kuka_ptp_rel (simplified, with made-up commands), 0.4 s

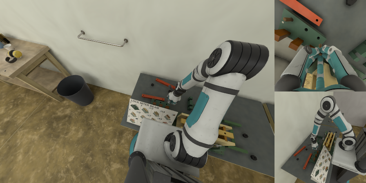R joints 0 33 129 1 18 108, 450 4 135, 0 0 -100, -32 -95 -1, 5, tips 0 -10 145, 10 -4 146, 6 9 146, -6 9 146, -10 -3 147. Torso joints 820. Base. Camera 7 207 949, 48 14 -86, 29 -96 0

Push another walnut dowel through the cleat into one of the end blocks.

PTP_REL {A1 10.66, A2 -9.44, A3 5.04, A4 -0.03, A5 4.34, A6 -10.14}
GRIP(34.1)
